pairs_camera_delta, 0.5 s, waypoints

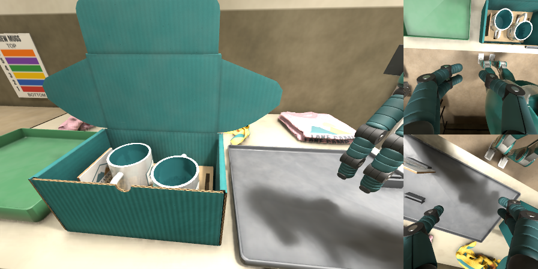R 240 35 201, -2 87 49, -92 18 -35, 102, tips 0 -60 146, 12 58 147, -12 59 147. L -291 -117 71, 0 88 48, 100 4 -8, 29, tips 0 24 145, 12 -23 146, -12 -23 146. Base. Head 6 29. Camera 279, 0 -88 -48

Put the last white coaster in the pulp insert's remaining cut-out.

R: position x=+125 y=+21 z=-9 rotation rx=-0.4 ry=+14.8 rz=+8.0 grip=+1 thumb thumb_x=+0 thumb_y=+0 thumb_z=+0 index index_x=+0 index_y=+0 index_z=+0 middle middle_x=+0 middle_y=+0 middle_z=+0 | L: position x=+0 y=+0 z=+0 rotation rx=+0.0 ry=+0.0 rz=+0.1 grip=+1 thumb thumb_x=+0 thumb_y=+0 thumb_z=+0 index index_x=+0 index_y=+0 index_z=+0 middle middle_x=+0 middle_y=+0 middle_z=+0 | base forward=+0 left=+0 turn_left=+0.0
